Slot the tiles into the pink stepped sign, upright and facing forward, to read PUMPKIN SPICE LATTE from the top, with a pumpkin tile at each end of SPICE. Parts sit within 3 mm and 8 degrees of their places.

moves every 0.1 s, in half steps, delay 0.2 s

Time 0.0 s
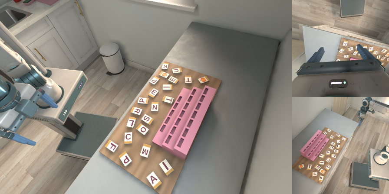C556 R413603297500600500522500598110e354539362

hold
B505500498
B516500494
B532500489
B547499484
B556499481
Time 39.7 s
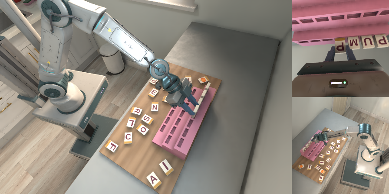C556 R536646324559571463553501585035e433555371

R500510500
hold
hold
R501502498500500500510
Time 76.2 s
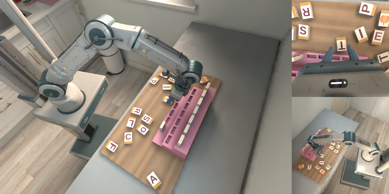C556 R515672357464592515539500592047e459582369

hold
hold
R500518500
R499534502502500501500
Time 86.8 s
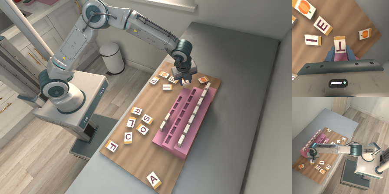C556 R534665372523597497594478526035e444573399

R448470409434464470500
R451476412436464471500
R454482415439466469500
R458492421441468470500
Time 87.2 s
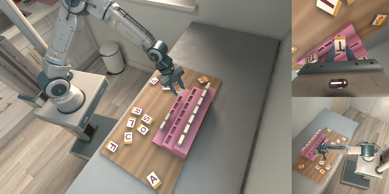C556 R524659354547581466578479559035e429563405

R464498434446470472500
R473508452455474477500
R480512467464480483500
R490516481475486487500e527526508
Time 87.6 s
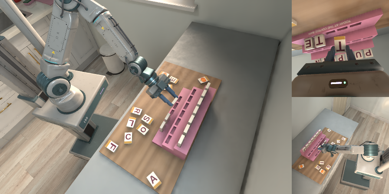C556 R517658340569555453560492579035e428562405

R495514492484490492500e523524506
R498510493491494495500e518516504
R499506497495496496500e511512506
hold
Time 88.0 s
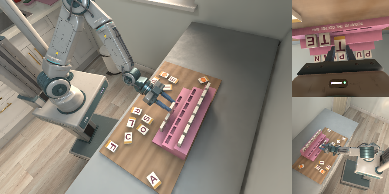C556 R515661338576543452553499585035e433567407

hold
hold
hold
R500502500
R498506499497500501500
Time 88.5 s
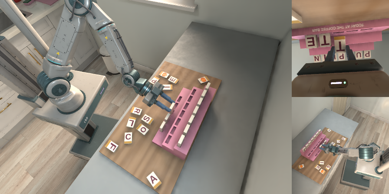C556 R515661338577542452553499585035e433568407

R499510497
R499512497
R499512496
R499512497
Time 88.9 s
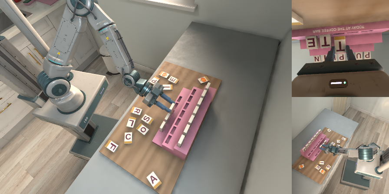C556 R515663337577542452553501585035e434569408

R498512499
R498512499
R500512500
R500512500
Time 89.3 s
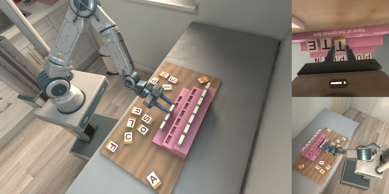C556 R515665337577542452553501585035e436571408

R500510500
R500506500
hold
hold
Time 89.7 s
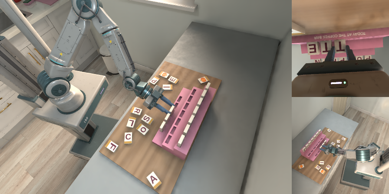C556 R515667337577542452553501585035e438573409

R500502500500500500510
R501502503500500500505
hold
hold
R497498501
